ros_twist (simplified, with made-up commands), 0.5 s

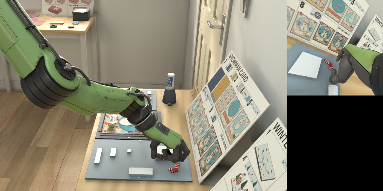R 293 -591 33, 1 -8 -100, 10 -99 8, 19, tips 17 23 106, 17 71 107, 6 44 74, -10 40 66. Base. Camera -471 -800 645, 83 32 -45, 37 -93 2

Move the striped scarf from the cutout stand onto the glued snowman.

twist: {linear: {x: 0.012, y: -0.023, z: -0.065}, angular: {x: 0.07, y: 0.01, z: 0.00}}
gripper: {position: 0.020}
thumb: {thumb_x: 0.000, thumb_y: 0.000, thumb_z: 0.000}
index: {index_x: 0.000, index_y: 0.000, index_z: 0.000}
middle: {middle_x: 0.000, middle_y: 0.000, middle_z: 0.000}
ring: {ring_x: 0.000, ring_y: 0.000, ring_z: 0.000}
cmd_vel: {linear: {x: 0.000, y: 0.000}, angular: {z: 0.000}}
